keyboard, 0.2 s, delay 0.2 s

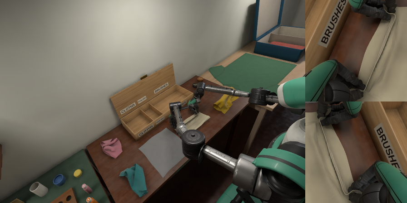R 201 867 827, 37 92 -12, -88 39 28, 0, tips 15 41 125, 23 51 126, 5 50 127, -12 47 122, -27 49 109. L 54 872 708, 5 91 -41, 9 -41 -91, 0, tips 16 -44 124, 27 -51 126, 2 -49 127, -13 -47 122, -28 -49 109. Base. Camera 1692, -10 65 75, 99 15 0

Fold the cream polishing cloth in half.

R> a4 w3 j1 thumb 0 -8 2 index -1 6 2 middle 0 3 1 ring 0 4 0 little 0 3 0 L> a2 w4 i2 thumb -1 9 2 index 0 -8 1 middle 1 -5 0 ring 0 -4 0 little 0 -1 0
